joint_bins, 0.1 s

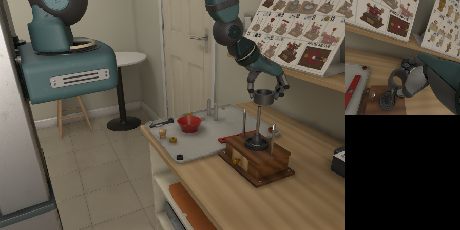R joints 14 40 124 -25 26, 565 -98 238, 17 22 -96, 83 -56 2, 50, tips 15 14 124, 24 79 125, 6 79 125. Torso joints 820. Base. Camera -37 -667 525, 42 81 -40, 88 -48 -4

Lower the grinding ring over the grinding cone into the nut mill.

128 140 126 119 127 95 128 128 128 128 128 128 128 128 128 128 128 128 128
